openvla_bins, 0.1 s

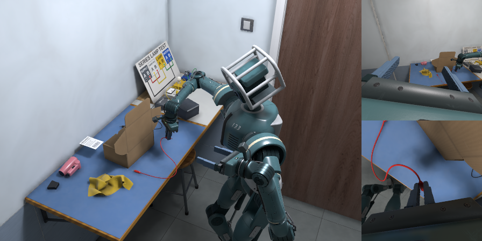R -69 89 2161, -12 76 64, -46 -62 64, 11. L 101 122 1401, -82 -27 50, 56 -26 79, 110. Base. Camera 1460, 0 -82 -58

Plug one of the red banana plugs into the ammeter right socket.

129 113 139 125 127 138 0 128 128 128 128 128 128 255 128 128 128
